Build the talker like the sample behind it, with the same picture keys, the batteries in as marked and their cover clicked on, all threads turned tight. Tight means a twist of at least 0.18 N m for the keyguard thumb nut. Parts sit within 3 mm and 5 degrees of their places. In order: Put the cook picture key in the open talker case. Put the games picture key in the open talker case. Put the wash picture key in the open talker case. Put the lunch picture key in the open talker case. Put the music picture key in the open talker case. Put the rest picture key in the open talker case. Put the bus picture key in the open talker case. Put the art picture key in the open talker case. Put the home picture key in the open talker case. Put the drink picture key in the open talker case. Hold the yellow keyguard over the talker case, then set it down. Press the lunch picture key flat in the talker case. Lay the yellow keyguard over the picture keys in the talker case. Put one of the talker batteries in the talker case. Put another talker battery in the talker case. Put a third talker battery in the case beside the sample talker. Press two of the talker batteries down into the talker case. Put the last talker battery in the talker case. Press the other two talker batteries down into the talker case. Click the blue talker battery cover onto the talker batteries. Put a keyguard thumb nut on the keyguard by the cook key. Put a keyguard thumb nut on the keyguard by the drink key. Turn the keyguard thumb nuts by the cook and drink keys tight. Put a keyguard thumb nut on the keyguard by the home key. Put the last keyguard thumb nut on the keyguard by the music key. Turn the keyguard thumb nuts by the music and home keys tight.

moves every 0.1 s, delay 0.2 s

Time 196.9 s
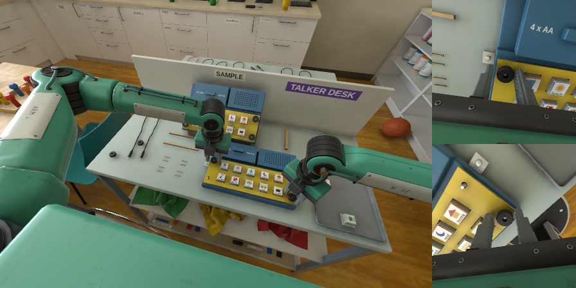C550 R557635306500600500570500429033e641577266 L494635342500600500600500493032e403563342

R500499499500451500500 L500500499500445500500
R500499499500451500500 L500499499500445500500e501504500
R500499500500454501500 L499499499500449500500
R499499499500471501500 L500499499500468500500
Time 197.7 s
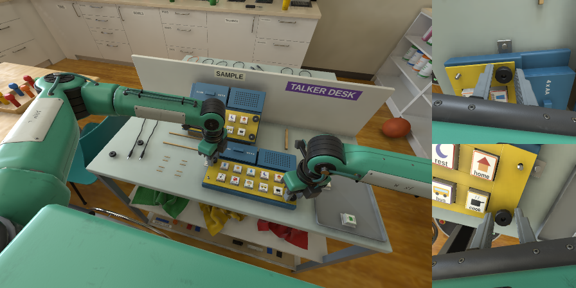C550 R557634306500600500598500520033e641573267 L494635342500600500552500586032e402566342

hold
L499499499500500500500
hold
R501499500500504500500 L499499499500504500500
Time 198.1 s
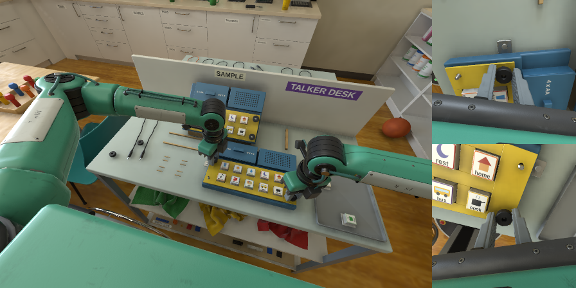C550 R557634306500600500598500519025e641573267 L494635342500600500552500585024e403566342

R501499500500523500500 L499499499500523500500
R501499500500544499500e500504500 L499499499500544500500e502494500
R501499499499555499500 L499499499500555500500
R501499500500558499500 L499499499500557500500
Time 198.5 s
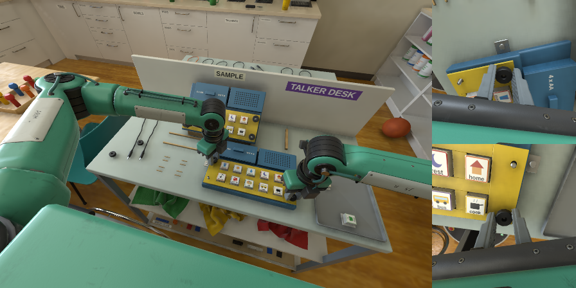C550 R557634306500600500599500487024e641574266 L494635342500600500576500565024e403565342

R500499500500558499500 L499499499500558499500e502493501
R500499500500558499500e499507499 L498499498500558499500
R500499500500558499500 L498499498500558500500
R500499500500557499500 L498499498500558500500
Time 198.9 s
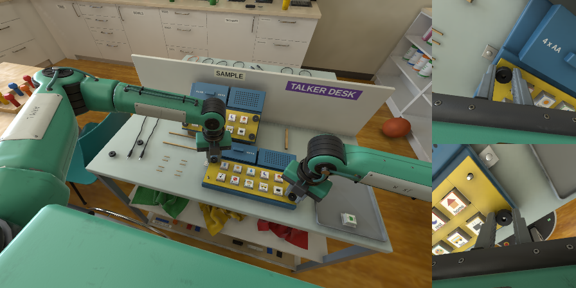C550 R557634306499600500557500418024e641577266 L494634342500600500599500487024e403561342

R500499500500557499500 L497499498500558500500
R500499500500558499500 L497499499500558500500
R500499501499558499500 L497499499500557500500e499496500
R500499501499558499500 L496499499500557500500
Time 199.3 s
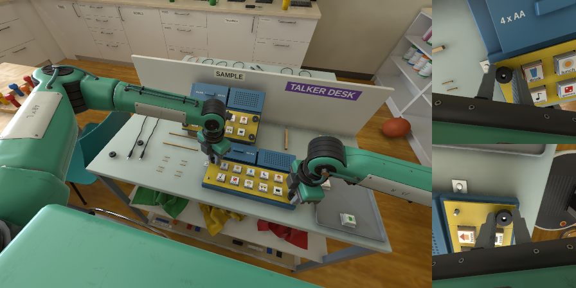C550 R557635306499600501478500403024e640581264 L494635342500600500557500417024e403561342

R500499501499558499500 L496499499500558501500
R500499501500558499500e498508501 L496499500501558501500e501494501
R500499502500558499500 L496498500501558501500e501493501
R500499502500558499500 L496498501501557501500e501495501
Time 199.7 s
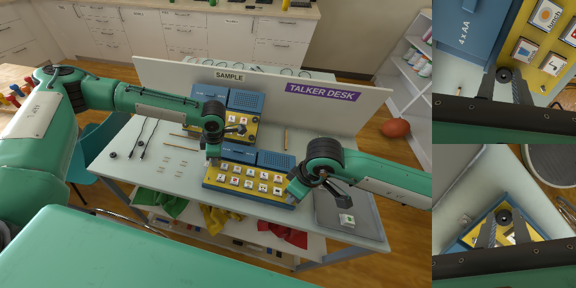C550 R557635306500600500413500451024e640585264 L495636341501600500477500403024e404560343

R500499502500558499500 L496498501501557501500e500495501
R500499502501558499500e498506499 L496498501501558500500e501494500
R501499502501558498500e497512498 L496498502501558500500e500494500
R501499502500558498500 L497498502501557500500e501495500
